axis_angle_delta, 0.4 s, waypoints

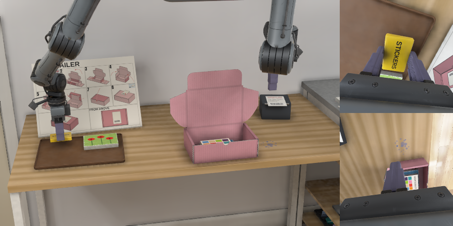R 317 -275 962, 0 0 -100, -99 -15 0, 0. L 333 521 793, 0 0 -100, 98 19 0, 51. Base. Camera -1466 135 1585, 93 -2 -37, -3 -100 -2

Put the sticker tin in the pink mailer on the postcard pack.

right position: 0.0 0.0 0.0
left position: 0.0 0.1 2.1; rotation: 0.95 0.28 -0.13 0.1; gripper: 4.9
base: 0.0 0.0 0.0
